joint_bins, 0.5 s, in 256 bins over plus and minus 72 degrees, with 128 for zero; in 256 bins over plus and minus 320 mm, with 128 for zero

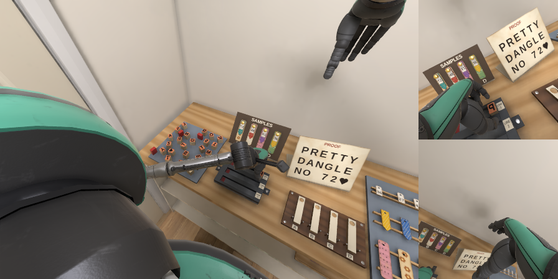R joints 110 11 -85 77 -109 86 -115, 553 52 1225, 0 0 -100, 100 0 0, 96, tips 15 -12 123, 21 106 124, 4 106 125, -13 107 122, -28 104 102. L joints 15 35 -41 113 10 -66 63, 449 98 850, 4 -24 -97, -99 -13 -1, 30, tips 15 -15 124, 15 -76 125, 7 -43 72, -10 -40 62, -21 -39 56. Torso joints 334. Base. Head 37 46. Camera 83 49 1389, 52 42 -74, 60 -80 -3

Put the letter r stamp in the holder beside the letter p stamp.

128 128 128 128 128 128 128 255 128 128 128 128 128 128 128 128 128 128 128 128 128 128 128 134 142 133 132 150 130 111 67 128 128 128 128 128 128 128 128 128 128 128 129 128 128 129 128 128 128 128 128 128
